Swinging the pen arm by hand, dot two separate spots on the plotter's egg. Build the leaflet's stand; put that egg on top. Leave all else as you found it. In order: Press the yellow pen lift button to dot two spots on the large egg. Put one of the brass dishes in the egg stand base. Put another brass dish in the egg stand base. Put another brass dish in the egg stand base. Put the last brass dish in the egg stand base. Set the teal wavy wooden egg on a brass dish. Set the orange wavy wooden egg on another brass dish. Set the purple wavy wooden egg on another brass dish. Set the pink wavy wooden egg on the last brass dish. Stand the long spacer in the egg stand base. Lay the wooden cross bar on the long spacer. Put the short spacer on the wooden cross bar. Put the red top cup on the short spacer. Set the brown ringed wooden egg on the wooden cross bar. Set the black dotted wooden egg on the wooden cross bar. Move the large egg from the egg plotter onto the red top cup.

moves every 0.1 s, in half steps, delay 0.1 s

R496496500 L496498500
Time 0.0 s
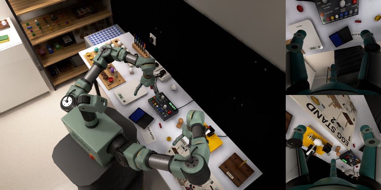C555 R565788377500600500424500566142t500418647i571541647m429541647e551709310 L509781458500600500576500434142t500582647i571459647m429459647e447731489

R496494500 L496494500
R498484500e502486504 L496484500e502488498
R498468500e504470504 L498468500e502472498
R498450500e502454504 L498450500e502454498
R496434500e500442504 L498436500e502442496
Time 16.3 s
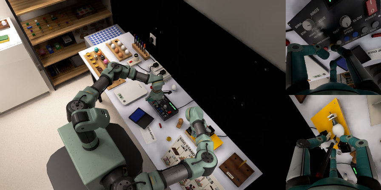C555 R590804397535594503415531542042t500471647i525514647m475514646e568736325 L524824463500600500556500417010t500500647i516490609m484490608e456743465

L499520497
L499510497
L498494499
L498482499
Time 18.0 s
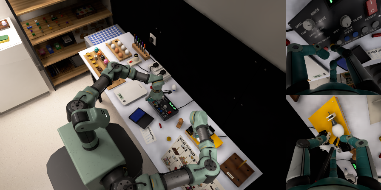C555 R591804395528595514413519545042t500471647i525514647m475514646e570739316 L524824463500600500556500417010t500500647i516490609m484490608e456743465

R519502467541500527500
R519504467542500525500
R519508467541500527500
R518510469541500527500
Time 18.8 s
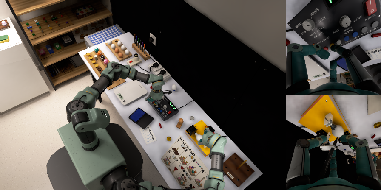C555 R596807387501585552414474543042t500471647i525514647m475514646e570754290 L524824463500600500556500417010t500500647i516490609m484490608e456743465

R507506488
L498500499
R497494501497500497500 L498512499
R493490506489500491500 L498522499
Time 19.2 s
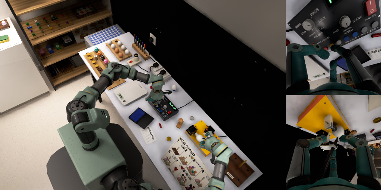C555 R598808385495578562416463540042t500471647i525514647m475514646e568759285 L524824463500600500556500417010t500500647i516490609m484490608e457743465

R492488508487500490500 L496522498
L498510499
L496492498
L496482498t500502501
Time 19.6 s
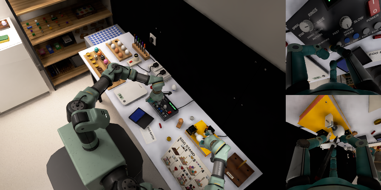C555 R598807385499581558415468542042t500471647i525514647m475514646e569757287 L524826463500600500556500417010t500499646i516490609m484490608e457744464

L496480498
L498484499
hold
R496496498 L498494499
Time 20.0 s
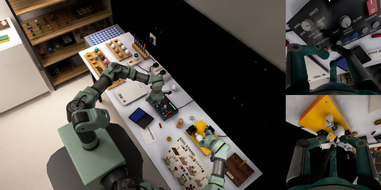C555 R598807386499582558415469542042t500471647i525514647m475514646e569756287 L524824463500600500556500417010t500500647i516490609m484490608e457743465

L498508499
L498520499
L498522499
L498510499
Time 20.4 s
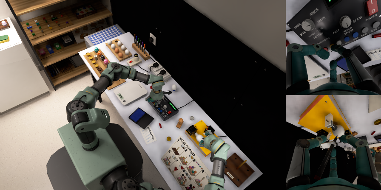C555 R598807386499582558415469542042t500471647i525514647m475514646e569756287 L524825463500600500556500417010t500500647i516490609m484490608e457743464

L498494499501500498500
L496482500t500501501
L496480498
hold
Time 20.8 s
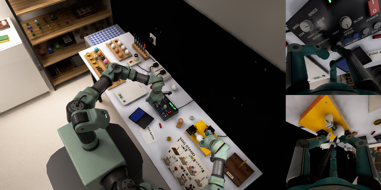C555 R598807386499582558415469542042t500471647i525514647m475514646e569756287 L524826463500600500556500417010t500500646i516490609m484490608e457744464

hold
L498492499
hold
hold
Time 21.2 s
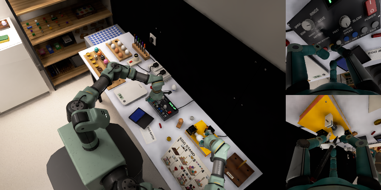C555 R597807386499582558415469542042t500471647i525514647m475514646e569756287 L524824463501600500556500417010t500500647i516490609m484490608e456743465

hold
hold
R496498500 L498498499
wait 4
R494484489 L498478499
R493470477 L496454498
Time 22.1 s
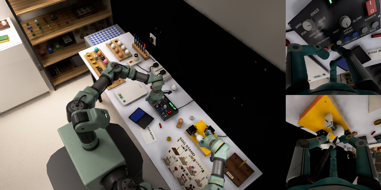C555 R597808386499582558415469542042t500471647i525514647m475514646e569757287 L524824463500600500556500417010t500500647i516490609m484490608e456743465

R497448462 L488420497
R499428452 L479398493
R488410447501500503500 L462382488
R469398451 L443378481
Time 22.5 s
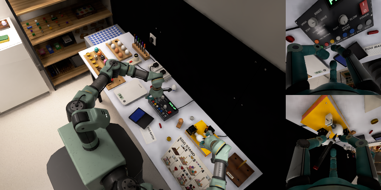C555 R597802382499582558415469542042t500471647i525514647m475514646e569754282 L523815463501600500556500417010t500500647i516490609m484490608e454737467

R436396476 L423380477
R409400508e510454491 L407384473
R398416538 L395388470
R404434554 L390392467
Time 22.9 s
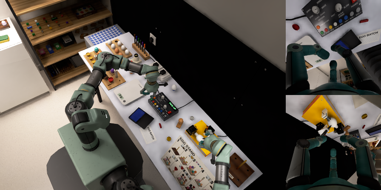C555 R590787377498581558415468542042t500471647i525514647m475514646e570747275 L513797460501600501556500417010t500500647i516490609m484490608e444726471

R421456555 L392396468
R443470545 L396404468
R466482529 L414418473
R481492514 L433436477
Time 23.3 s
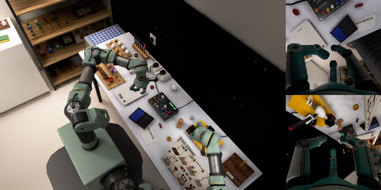C555 R577778385498581558415468542042t500471647i525514647m475514646e572743281 L497781455501600501556500417010t500500647i516490609m483490608e428718473

L459460484
L478478490
R498498499
hold
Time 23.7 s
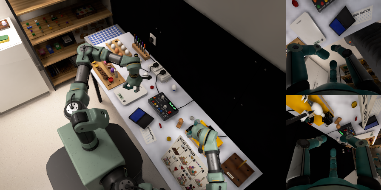C555 R575778387498581558415468542042t500471647i525514647m475514646e572743283 L489773452501600500556500417010t500500647i516490609m484490608e421715473

hold
hold
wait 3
R500498496
hold
